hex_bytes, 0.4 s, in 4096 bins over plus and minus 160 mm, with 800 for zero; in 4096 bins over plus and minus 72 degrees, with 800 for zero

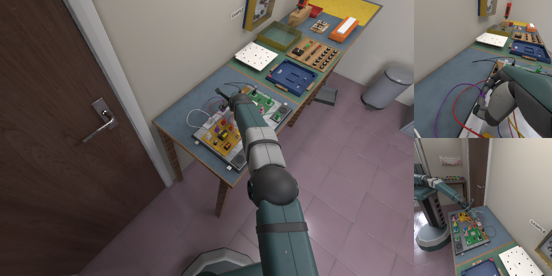R 76 704 614, -50 83 25, 61 13 78, 3, tips 19 34 106, 18 59 108, 6 45 65. Base. Head 77 58. Camera 742, 0 85 52, 100 0 0

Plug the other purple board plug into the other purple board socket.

7CB8028597E58217EAFFF800800800800800800800800800800800800800800
